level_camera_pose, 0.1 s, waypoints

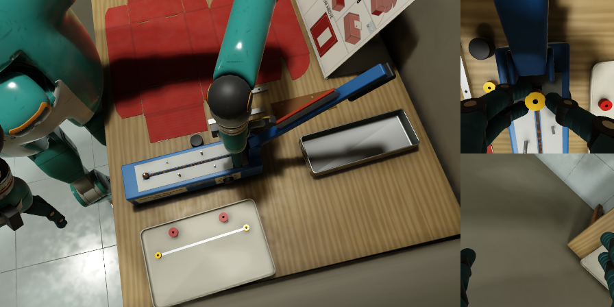R -360 544 50, -23 88 -42, 52 48 71, 126, tips 0 -75 146, 12 74 147, -12 74 147. L -22 731 275, 1 100 -1, 12 -1 -99, 14, tips 0 16 145, 12 -13 147, -12 -16 146. Base. Camera 829, -4 94 34, 100 5 0
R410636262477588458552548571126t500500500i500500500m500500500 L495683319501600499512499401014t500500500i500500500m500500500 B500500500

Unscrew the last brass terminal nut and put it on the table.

L495683319501600499555499416000t500489496i500505497m500509497
